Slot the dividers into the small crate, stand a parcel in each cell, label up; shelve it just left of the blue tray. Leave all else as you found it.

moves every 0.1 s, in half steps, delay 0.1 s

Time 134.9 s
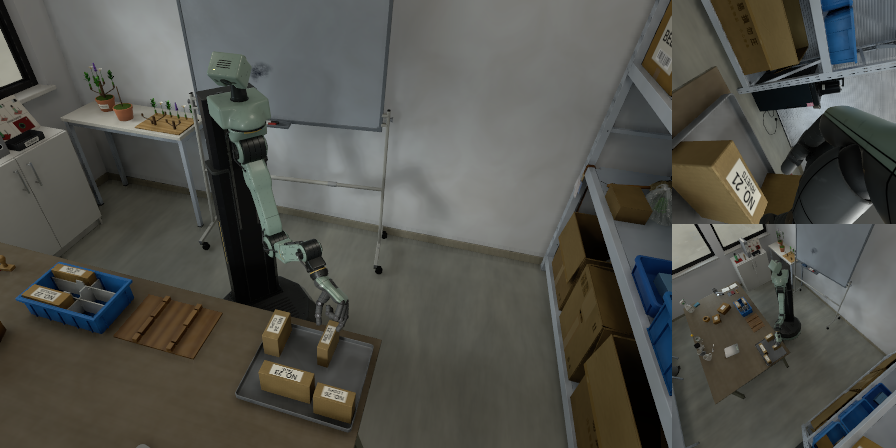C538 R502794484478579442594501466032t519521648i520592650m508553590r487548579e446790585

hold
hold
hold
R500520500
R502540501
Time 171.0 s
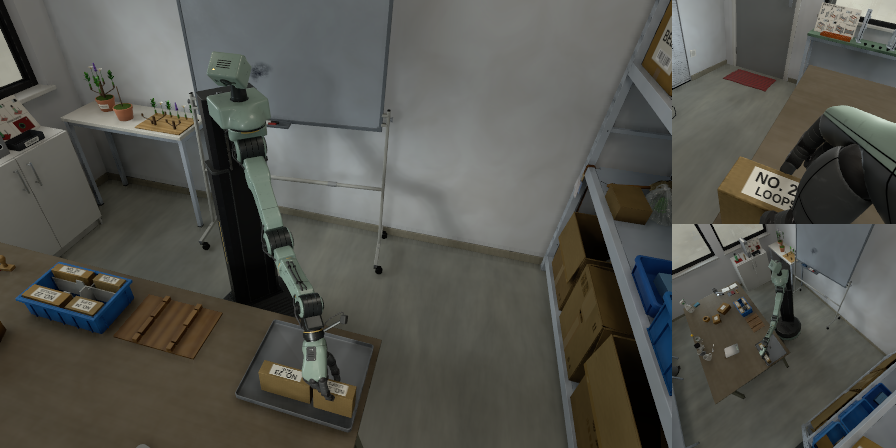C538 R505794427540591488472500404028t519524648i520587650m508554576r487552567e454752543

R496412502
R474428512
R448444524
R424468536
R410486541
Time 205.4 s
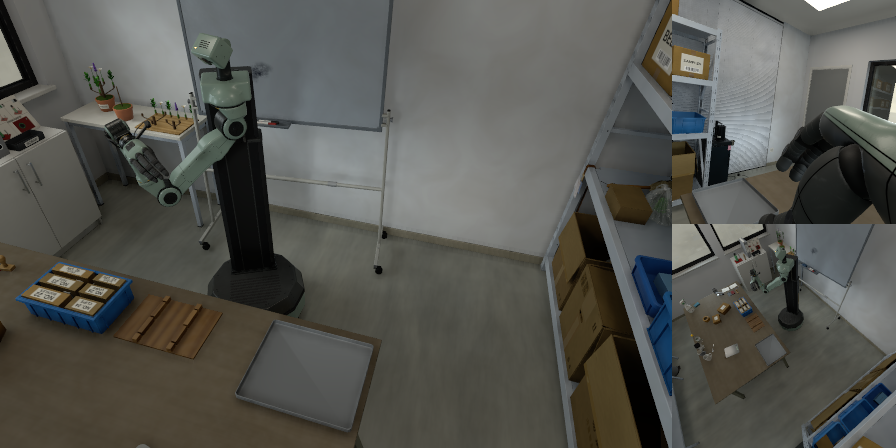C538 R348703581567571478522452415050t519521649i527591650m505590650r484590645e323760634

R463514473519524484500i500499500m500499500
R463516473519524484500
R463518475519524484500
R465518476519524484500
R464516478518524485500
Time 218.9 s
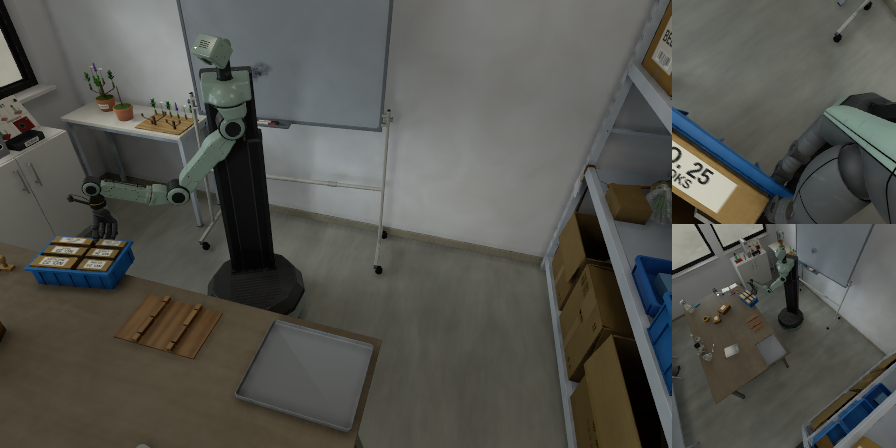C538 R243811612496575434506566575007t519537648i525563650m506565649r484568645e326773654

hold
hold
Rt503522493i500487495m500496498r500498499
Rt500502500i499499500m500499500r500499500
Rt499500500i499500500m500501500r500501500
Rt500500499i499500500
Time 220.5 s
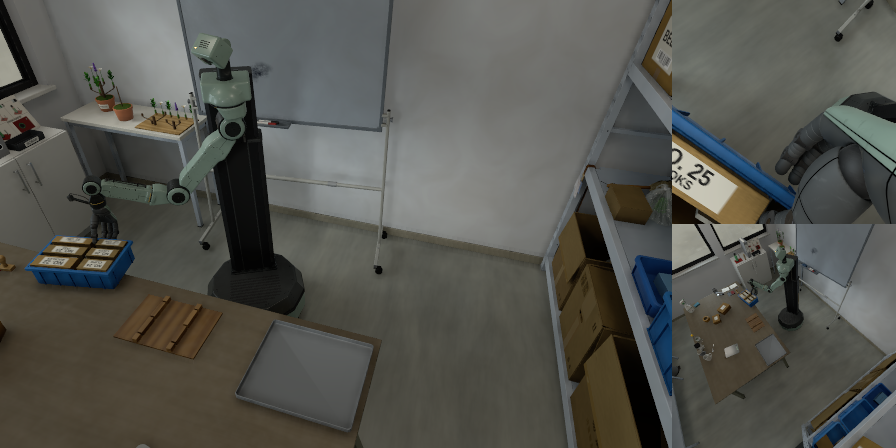C538 R243811612495574433506567574044t520523648i527586650m505586649r484586645e326773654

R502494501498500503500
R502482504497500510500t500502500
R503472507493500515500
R503464507489500519500
R506474513482504517500t500496500i500504500m500504500r500504500
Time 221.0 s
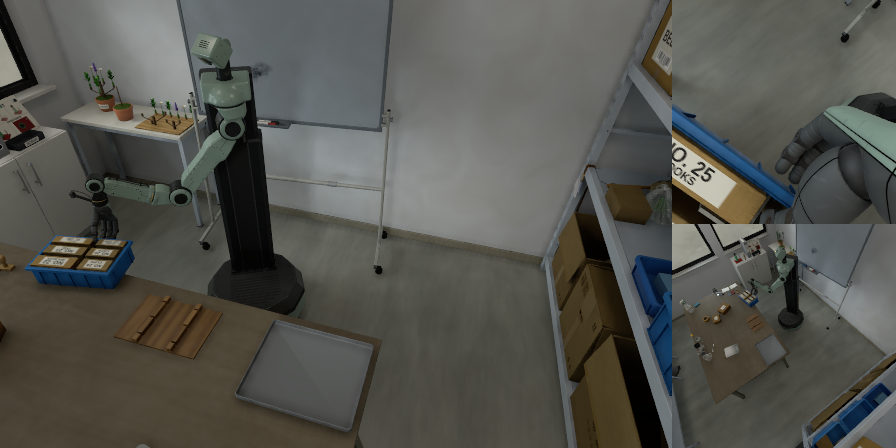C538 R243807613490572431502569572042t520525649i527587650m505587649r484587645e329776655

R509500520477508512500t500493500i500508500m500508500r500508500
R512522523471512506500t500490500i500510500m500510500r500510500
R512532523467514504500t500489500i500510500m500511500r500511500
R510532522467514504500t500489500i500510500m500510500r500511500
R510526518467512504500t500489500i500511500m500510500r500511500
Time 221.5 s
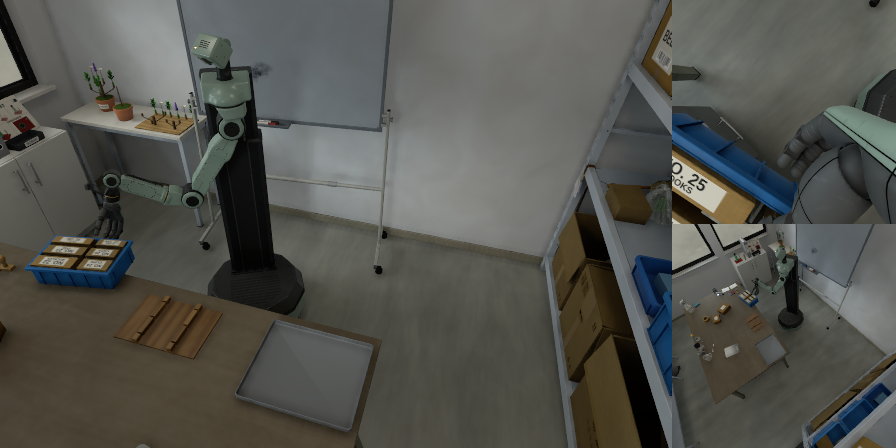C538 R245808618476550417500586552067t520513649i527599650m505600650r484600646e342787667

R509518512466508505500t500489500i500511500m500510500r500510500
R507510507466506505500t500489500i500510500m500511500r500510500
R504508505466506505500t500489500i500510500m500511500r500510500
R504510505465506507500t500489500i500509500m500511500r500510500
R508518510465504507500t500490499i500509500m500510500r500509500
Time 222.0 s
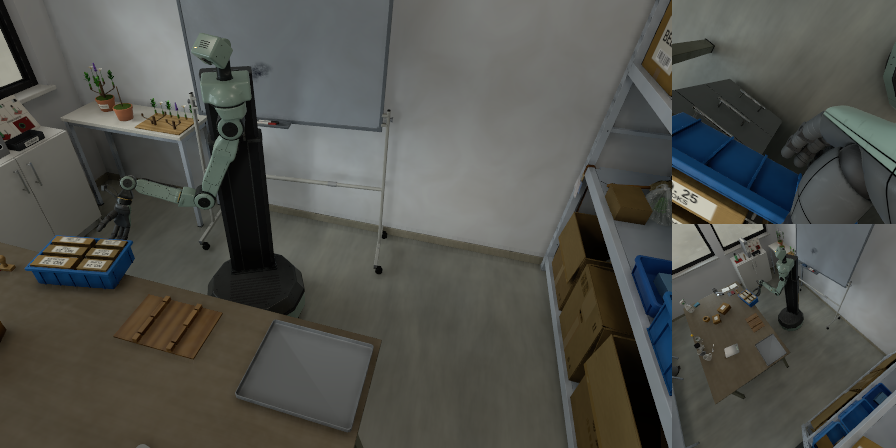C538 R246811620468524408499597525099t520497649i527615650m505615650r484616646e351792672

R511526516465504507500i500506499r500507500
R513536524465504507500
R518548532467504508500
R516552524470504507500
R503542499477504507500
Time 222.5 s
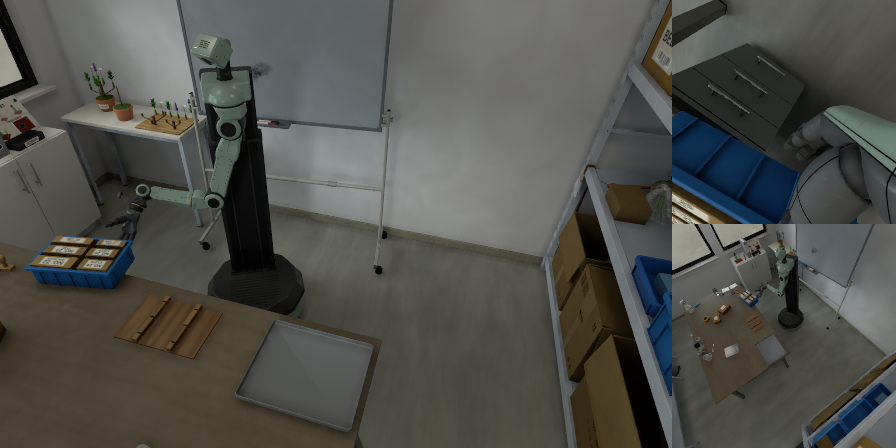C538 R249818625464491407493599493115t520487647i528625649m505625650r484626646e362796677

R492524479486504503500
R488510467
R488502469500500500500
R495500485
hold
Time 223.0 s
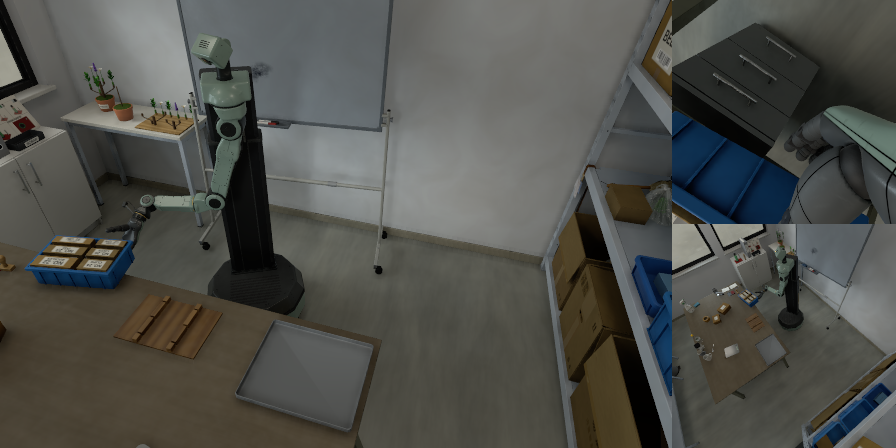C538 R248823620462478410490598481115t520487647i528625649m505625650r484626646e362796677

hold
hold
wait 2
R499500502
hold
hold
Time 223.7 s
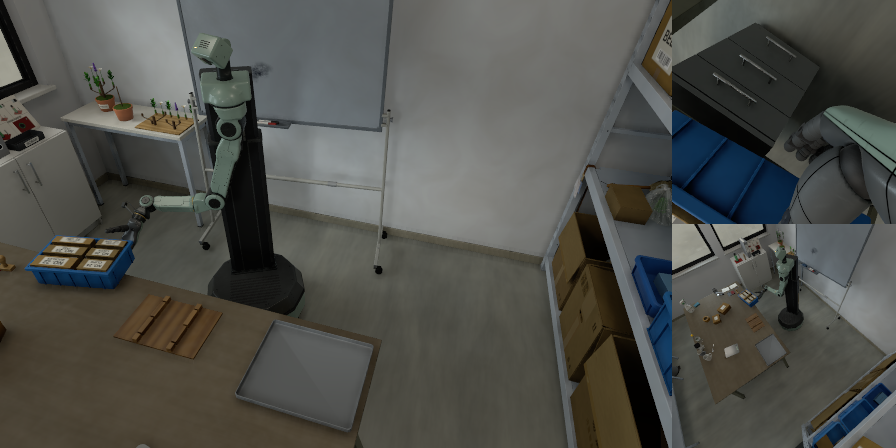C538 R247823620462479410490598481115t520487647i528625649m505625650r484626646e362796677

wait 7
R494498487
R487496476
R484496472
R486496473
R490494475
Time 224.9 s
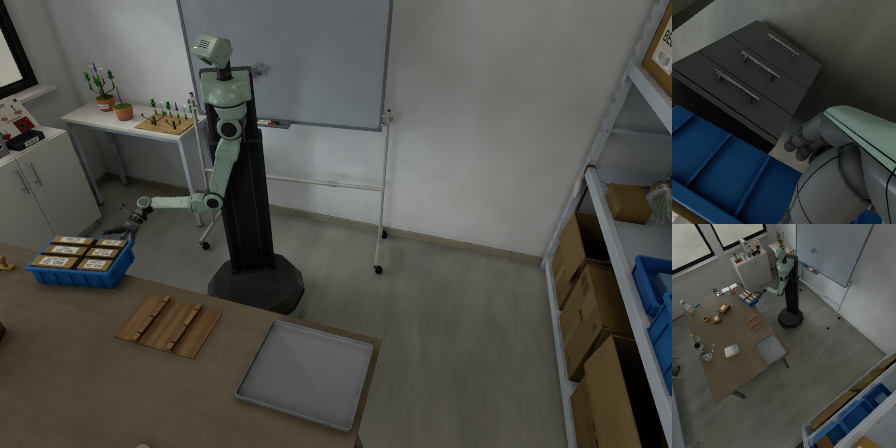C538 R245823616463478410490598481115t520487647i528625649m505625650r484626646e359795676

R492494479
R492494479
R493496481
R495498490
hold
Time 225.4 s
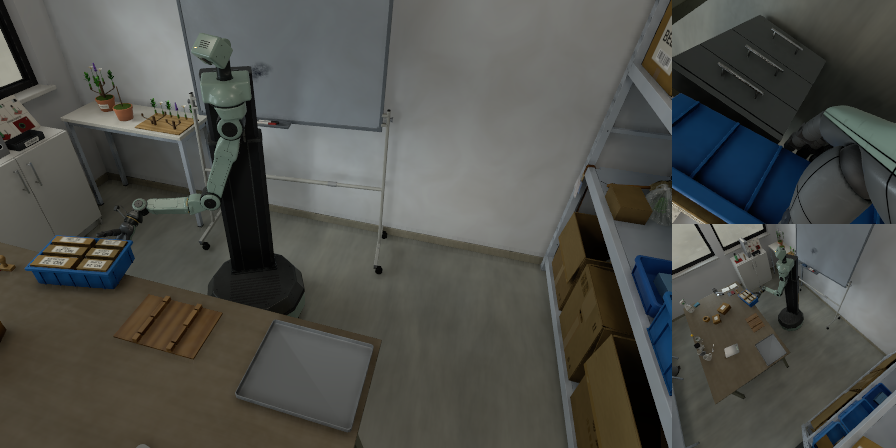C538 R243821610463478410490598481115t520487647i528625649m505625650r484626646e356794674

hold
Rt500506501i500495501m500498500r500498500
Rt500509501i500492501m500495500r500495500
Rt500508501i500493501m500495500
Rt500503500i500495500m500495500r500496500
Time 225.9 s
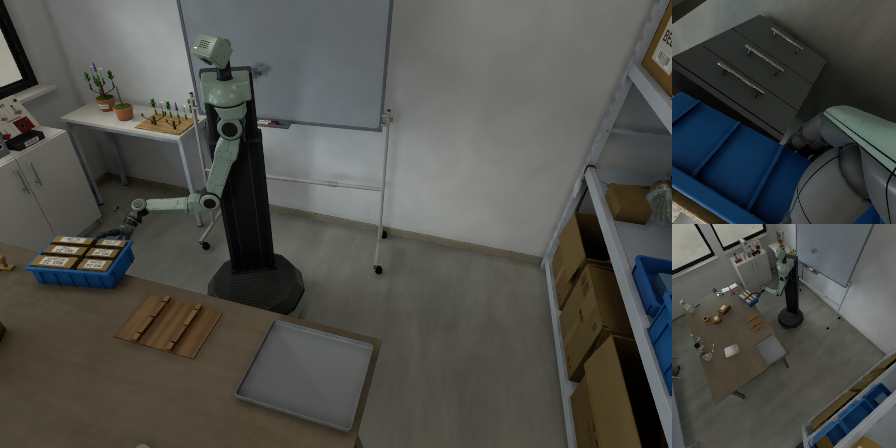C538 R242821609462479410490598481106t520494648i527617650m505621650r484622646e356794673

Rt500499500i500498500m500495500r500496500
Ri500501500m500495500r500496500
Rm500495500r500496500
Rm500495500r500496500
Rt500508501i500496500m500498500r500494500
Rt500516502i500491501m500497500
Rt500521502i499489501m500495500r500498500
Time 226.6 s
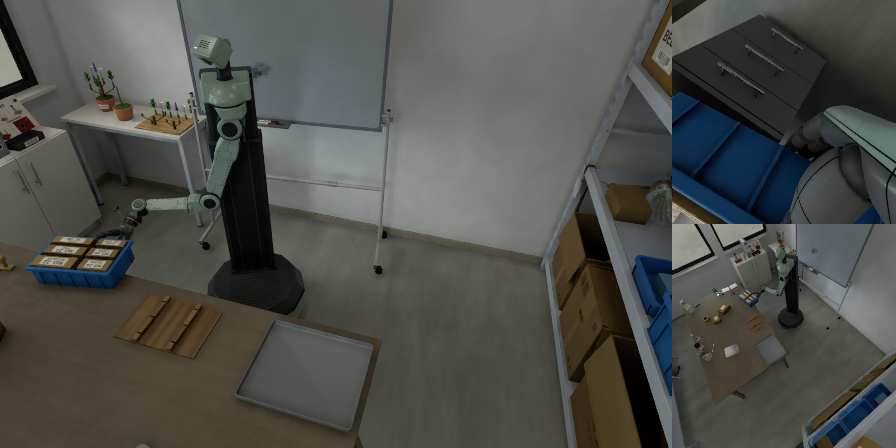C538 R242821609462479410490598481103t520494648i527617650m505615650r484614646e356794673

Rm500494500r500497500
Ri500489501m500492500
hold
hold
R502506501493500503500
R502512504486500503500
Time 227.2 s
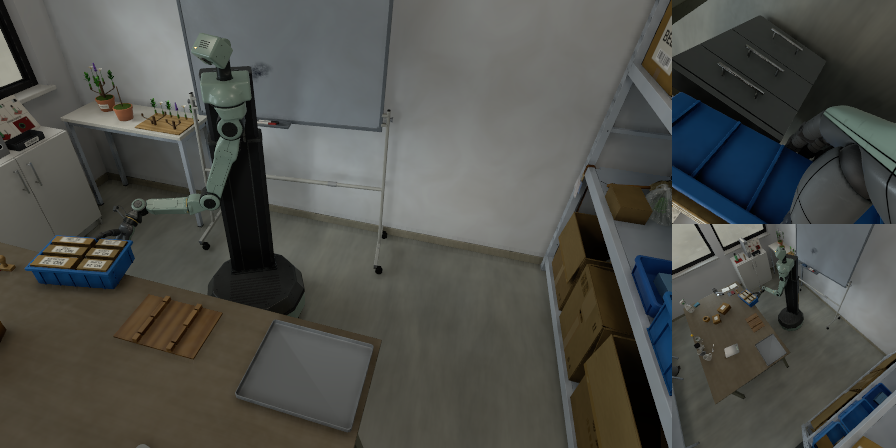C538 R242821609463478410489598481100t520496649i527615650m505615650r484614645e356794673

R504518505481500505500
R504520505480498506500
R503520507477498507500
R503520507477500507500t499520502m500494500r500497500
R502516504480500506500
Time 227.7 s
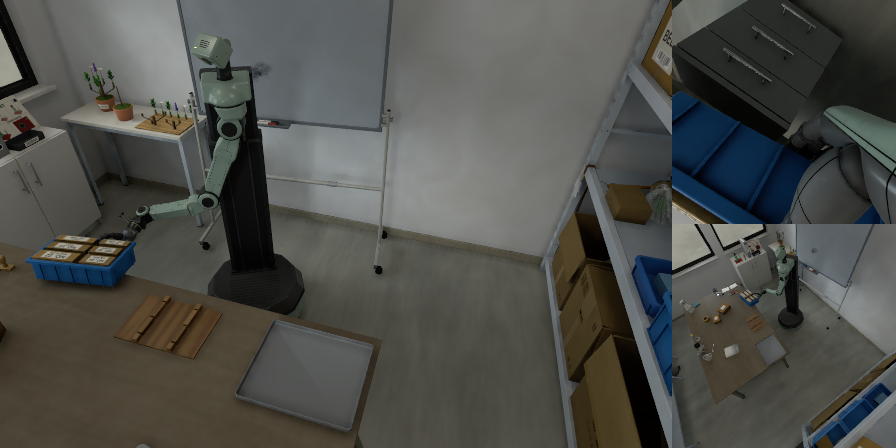C538 R243825611465460415484592464100t520496649i528614650m505614650r484613645e354793674

R502510504484500504500
R501502503489500503500
R502492501
hold
hold
